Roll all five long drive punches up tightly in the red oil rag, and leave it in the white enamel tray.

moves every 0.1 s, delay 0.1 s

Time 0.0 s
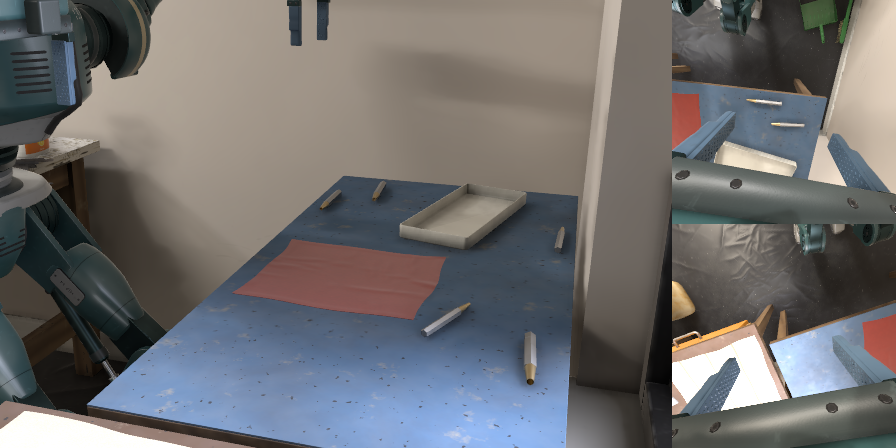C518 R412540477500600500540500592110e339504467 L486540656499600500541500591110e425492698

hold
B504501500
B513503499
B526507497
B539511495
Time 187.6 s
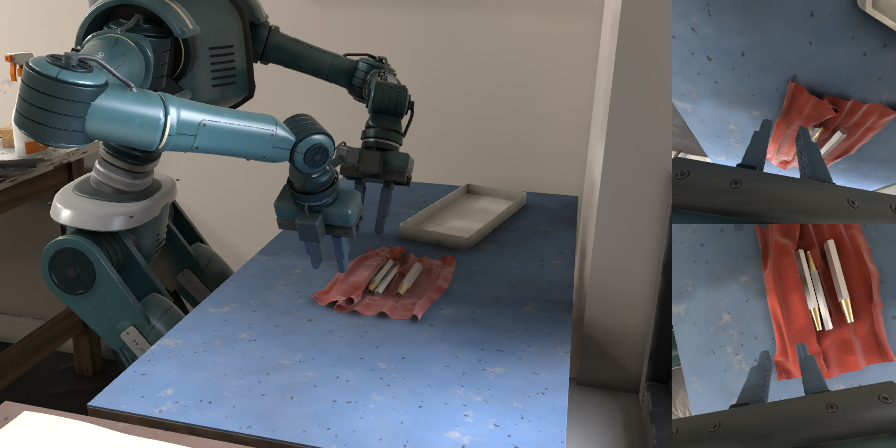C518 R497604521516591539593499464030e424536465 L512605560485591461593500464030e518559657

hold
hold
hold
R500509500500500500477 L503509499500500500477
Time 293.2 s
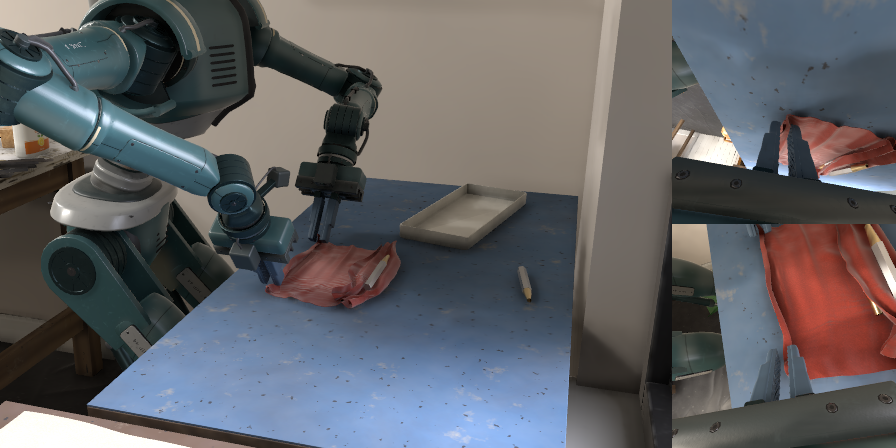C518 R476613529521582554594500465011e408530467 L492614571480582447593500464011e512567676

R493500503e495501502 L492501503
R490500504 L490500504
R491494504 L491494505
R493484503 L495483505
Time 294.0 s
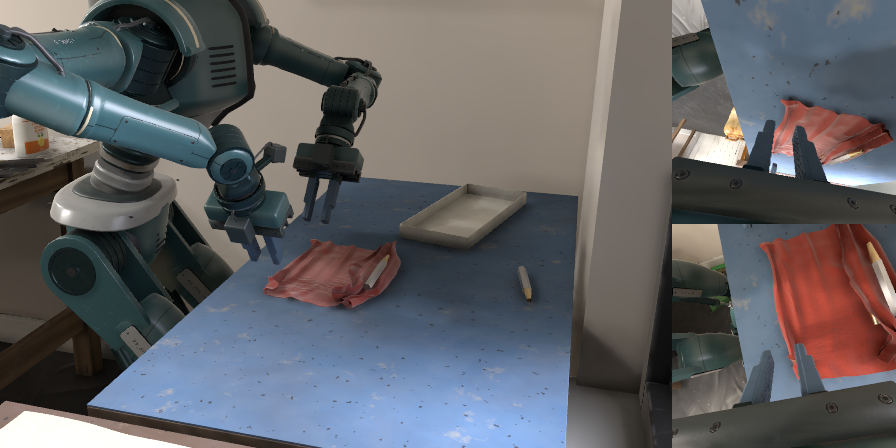C518 R475605532518585549594500465028e405528469 L493605577480582447593500464027e512563680

R544496510480500508500 L548489525
R546496510479500508500e591529502 L539491520
R545496510479501507500e590521514 L524494512500500499500
R545497510480501507500e585512523 L511497506
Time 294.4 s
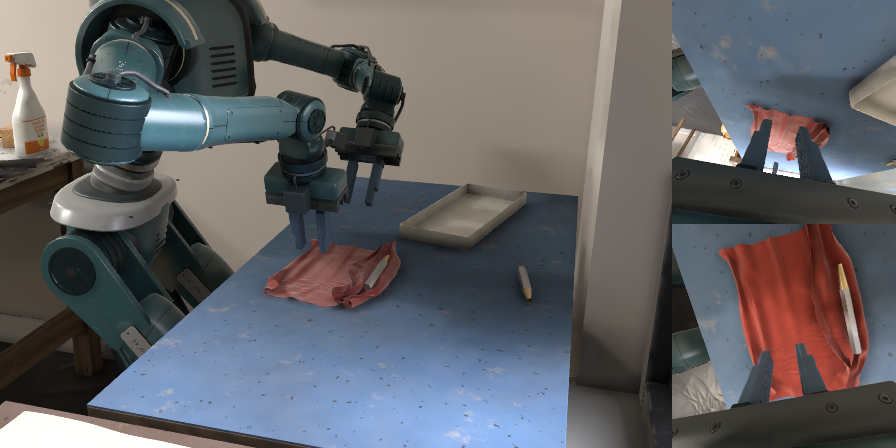C518 R493602537508597522594500465028e436541466 L510601586479582447593501464030e510557690

R541500507483500506500
R535503501489499504500
R529506496494500502500
R525508492
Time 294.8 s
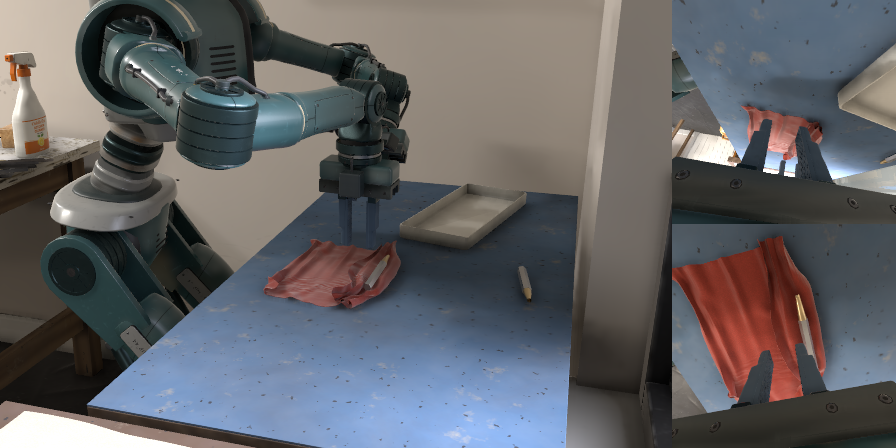C518 R510602539500600501594500465028e464544476 L512600587480582447593500464030e510556691

R518507493
R508504497
hold
hold
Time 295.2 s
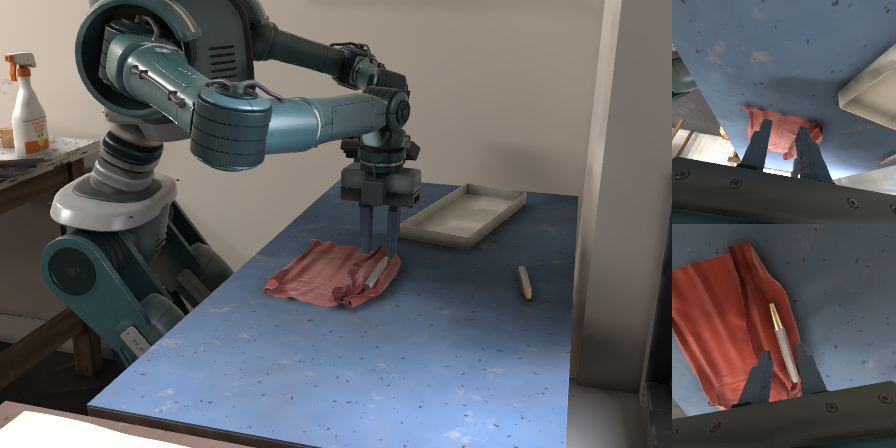C518 R516605537500600500593500464028e468545478 L511600587480582447593500464030e510556691

hold
R500506500500498500495
R500512500500497500500
R500513499500497500500
R500511499
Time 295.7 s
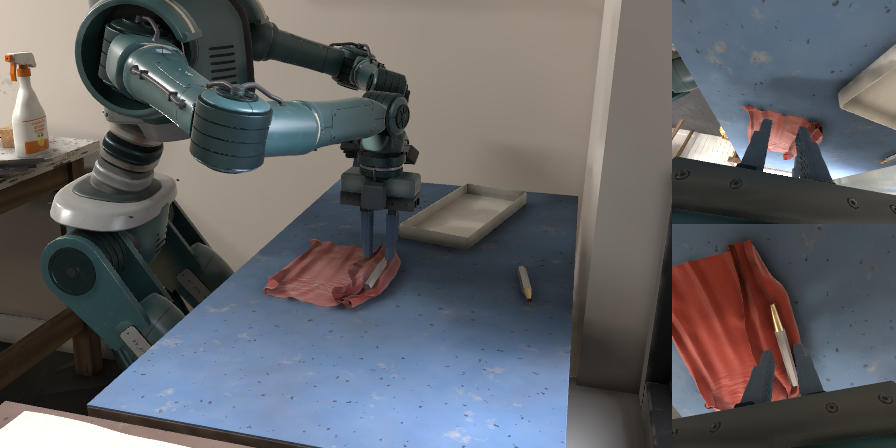C518 R516607537500600500594500466023e468546478 L511600587480582447593500464030e510556691

R500509500
R500507500
R500504500
hold
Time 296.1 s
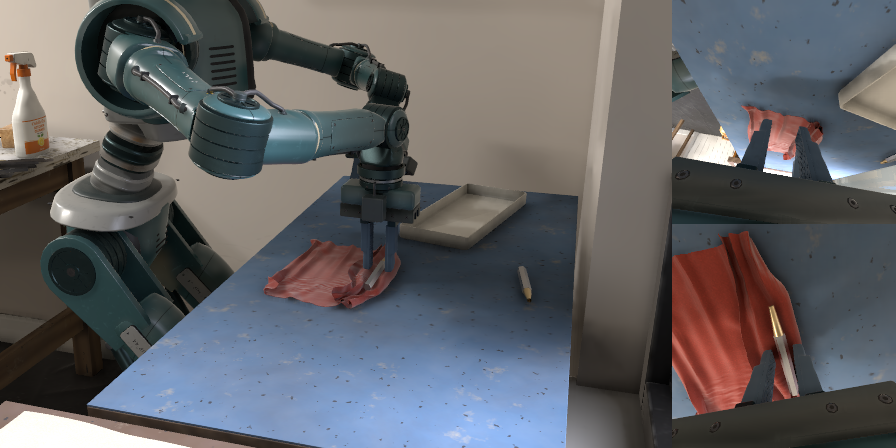C518 R516611536500600500595500468023e468548478 L511600587480582447593500464030e510556691

hold
R500500500500500500490
R500501500500500500490
R500501500500500500491
